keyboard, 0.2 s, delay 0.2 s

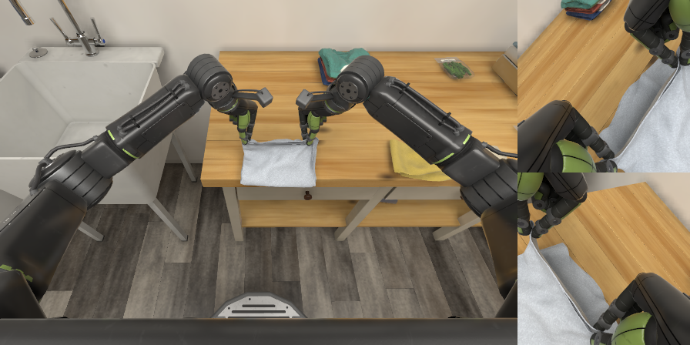R 129 482 427, 1 98 -22, -39 21 90, 0, tips 14 38 125, 17 51 125, 6 45 63, -10 43 56, -22 42 51. L -29 482 430, 1 97 -22, -41 -20 -89, 0, tips 14 -38 125, 17 -51 125, 7 -45 62, -10 -43 56, -22 -42 51. Base. Head 0 56. Camera 1426, 0 83 55, 100 0 0

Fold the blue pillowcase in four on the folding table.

R> d2 f11 w11 k2 L> d2 f10 w12 k1
